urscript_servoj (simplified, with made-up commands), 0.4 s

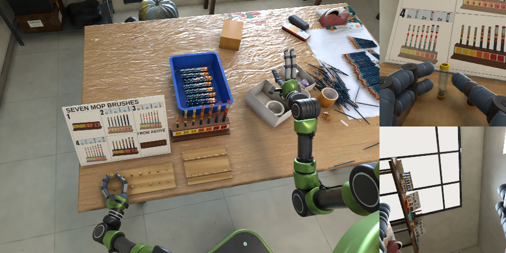R joints 25 5 131 0 -70 0, 598 -461 1160, 88 -41 26, -23 11 97, 126, tips 0 -75 146, 12 74 147, -12 74 147. L joints 27 27 31 94 -84 -32, 703 314 798, 96 -27 0, -27 -96 0, 21, tips 0 20 146, 12 -19 146, -12 -18 146. Torso joints 583. Base. Camera 195 296 1912, 41 -32 -85, -57 -82 3
right: servoj([0.4376, 0.0785, 2.2853, 0.0030, -1.2270, -0.0021])
right: rq_move(0)
right: set_thumb([0.000, -0.075, 0.146])
right: set_index([0.012, 0.074, 0.147])
right: set_middle([-0.012, 0.074, 0.147])
left: servoj([0.4793, 0.4781, 0.5471, 1.6362, -1.4657, -0.5512])
left: rq_move(212)
left: set_thumb([0.000, 0.020, 0.146])
left: set_index([0.012, -0.019, 0.146])
left: set_middle([-0.012, -0.018, 0.146])
set_torso([0.583])
set_base([0.000, 0.000, 0.0000])

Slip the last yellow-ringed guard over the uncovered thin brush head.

right: servoj([0.4373, 0.0785, 2.2847, 0.0023, -1.2258, -0.0025])
left: servoj([0.4792, 0.4772, 0.5488, 1.6359, -1.4657, -0.5499])
left: rq_move(234)
left: set_thumb([0.000, 0.013, 0.146])
left: set_index([0.012, -0.014, 0.146])
left: set_middle([-0.012, -0.012, 0.147])
set_base([0.000, 0.000, 0.0002])
